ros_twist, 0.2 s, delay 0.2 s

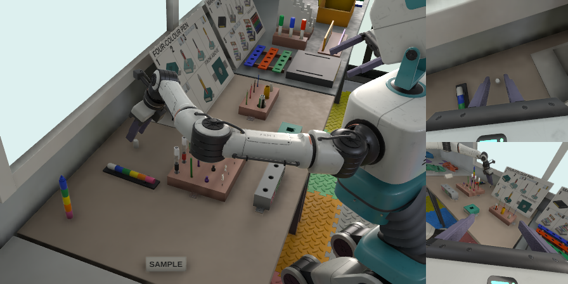R 440 -246 184, 39 83 -40, 92 -39 10, 128. L 640 462 56, 44 16 -88, 35 -94 0, 40. Base. Camera -415 1012 930, 61 -50 -61, -61 -79 4

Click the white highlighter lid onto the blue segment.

right_twist: {linear: {x: 0.000, y: 0.000, z: 0.000}, angular: {x: 0.00, y: 0.00, z: 0.00}}
right_gripper: {position: 0.128}
left_twist: {linear: {x: 0.003, y: 0.002, z: -0.064}, angular: {x: 0.00, y: 0.00, z: 0.00}}
left_gripper: {position: 0.040}
cmd_vel: {linear: {x: 0.000, y: 0.000}, angular: {z: 0.00}}
